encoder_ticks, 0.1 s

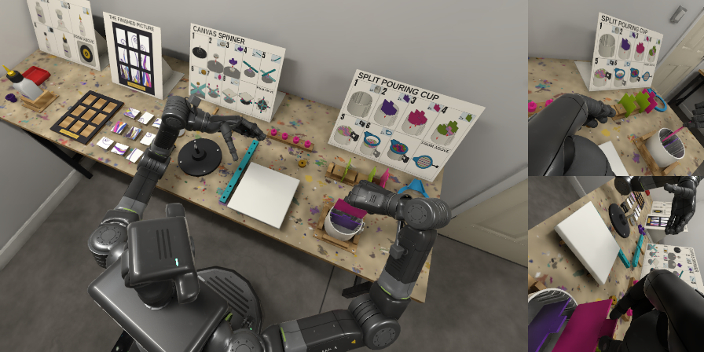R joints 93 45 -33 77 104 -104 -71, 579 -279 184, 36 13 -93, -19 98 6, 12, tips 16 28 124, 15 64 126, 7 45 63, -10 43 56, -22 42 51. L joints 82 31 -22 107 82 -85 79, 527 66 264, -18 -87 -46, -98 13 13, 96, tips 15 12 123, 21 -106 124, 4 -106 125, -13 -107 122, -28 -104 102. Torso joints 142. Camera 194 -228 899, 38 28 -88, 56 -83 -2
3106,2565,1676,2920,3230,870,1242,12,16,28,124,15,64,126,7,45,63,-10,43,56,-22,42,51,2984,2401,1801,3266,2986,1082,2941,96,15,12,123,21,-106,124,4,-106,125,-13,-107,122,-28,-104,102,142

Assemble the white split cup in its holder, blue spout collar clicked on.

3106,2575,1656,2925,3240,882,1234,0,17,40,121,17,52,123,7,45,63,-10,43,56,-21,41,51,2984,2401,1801,3266,2986,1082,2942,96,15,12,123,21,-106,124,4,-106,125,-13,-107,122,-28,-104,102,142
